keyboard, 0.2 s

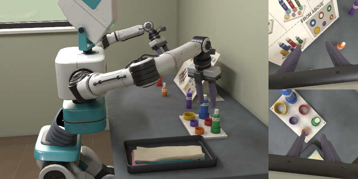R 292 492 1281, 18 97 15, 68 -1 -73, 48. L 207 488 1945, 49 82 -28, -50 0 -87, 77. Base. Camera 654, -1 32 95, 100 2 0

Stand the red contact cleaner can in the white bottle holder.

R> a38 r6 s26 k2 q1 j3 L> a17 r2 w20 e5 z4
